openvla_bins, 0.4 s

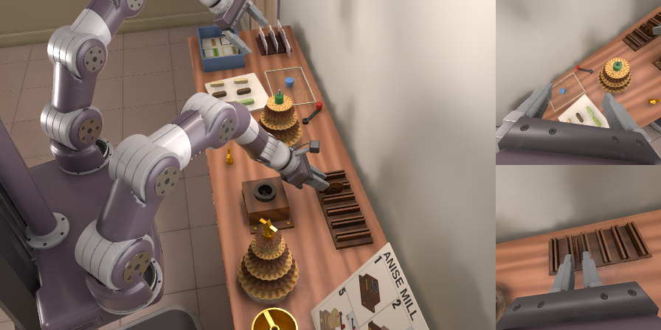R 196 44 1260, 72 39 57, 15 72 -68, 20. L 18 -371 1352, 66 50 55, -45 86 -24, 94. Base. Camera 1035, -3 -68 -73

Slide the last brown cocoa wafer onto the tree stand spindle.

139 135 138 129 127 129 53 128 128 128 128 128 128 255 128 128 128
